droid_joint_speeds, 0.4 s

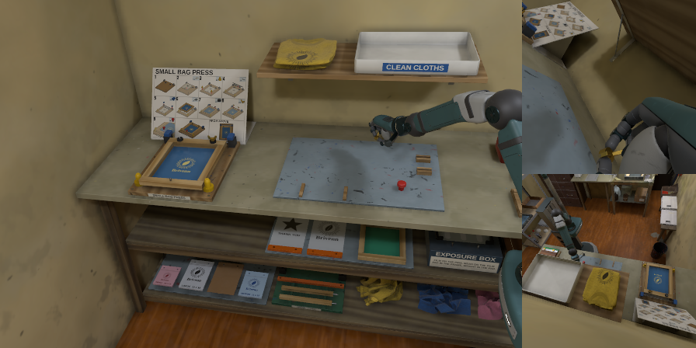R joints 54 35 92 -9 -5, 489 -574 114, 20 -36 -91, 59 -70 41, 4, tips 18 32 107, 19 58 108, 6 44 66. Torso joints 505. Base. Camera 483 926 1004, 23 -79 -57, -97 -23 -7

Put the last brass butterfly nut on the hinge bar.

[0.00, 0.00, 0.00, 0.00, 0.00, 0.99, 0.000, 0.000, 0.000, 0.000, 0.000, 0.000, 0.000, 0.000, 0.000, 0.000, 0.103, 0.000, 0.000]
